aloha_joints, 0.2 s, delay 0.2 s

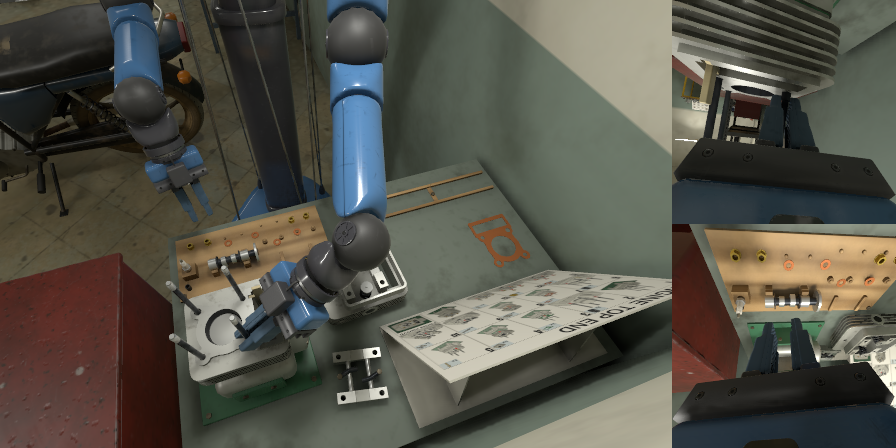R joints -12 -24 116 5 -68 -12, 367 -137 145, 39 17 -91, -39 92 0, 20. L joints -9 29 52 54 -62 -80, 652 -31 202, 28 -76 -59, 94 34 0, 10. Torso joints 822. Base. Camera 803 72 714, -54 9 -84, 15 99 1
[-0.149, 0.507, 0.911, 0.938, -1.081, -1.398, 0.10, -0.202, -0.422, 2.032, 0.094, -1.181, -0.214, 0.21, 0.822, 0.000, 0.000, 0.000]

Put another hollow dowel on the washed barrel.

[-0.144, 0.551, 0.818, 0.955, -1.094, -1.469, 0.00, -0.199, -0.418, 2.029, 0.096, -1.184, -0.217, 0.21, 0.822, 0.000, 0.000, 0.001]
